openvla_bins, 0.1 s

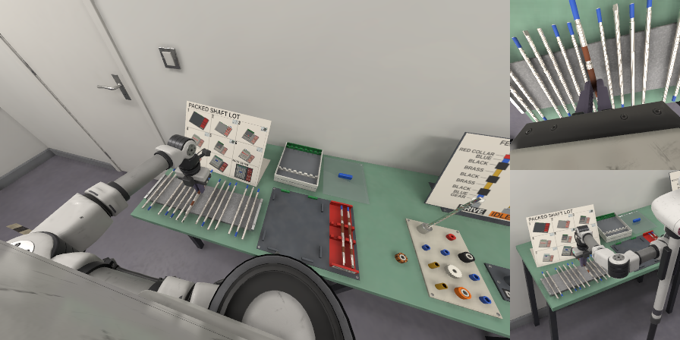R -222 77 686, 0 66 75, 96 21 -18, 9. Base. Head 16 49. Camera 1447, 0 -66 -75

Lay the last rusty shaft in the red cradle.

146 131 124 128 128 128 0 128 128 128 128 128
